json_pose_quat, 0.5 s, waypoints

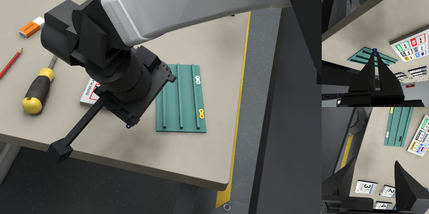R 242 -101 197, 9 21 -97, 93 33 16, 75. L 380 139 55, -12 -50 -86, 93 -37 8, 5. Camera 255 495 548, 14 -62 -77, -95 -29 6
{"right": {"position": [0.242, -0.101, 0.197], "rotation": [0.021, -0.567, -0.815, -0.113], "gripper": 0.075}, "left": {"position": [0.380, 0.139, 0.055], "rotation": [0.181, 0.803, 0.532, -0.197], "gripper": 0.005}}

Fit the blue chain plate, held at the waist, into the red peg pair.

{"left": {"position": [0.442, 0.083, 0.062], "rotation": [0.255, 0.730, 0.625, -0.106], "gripper": 0.003}}
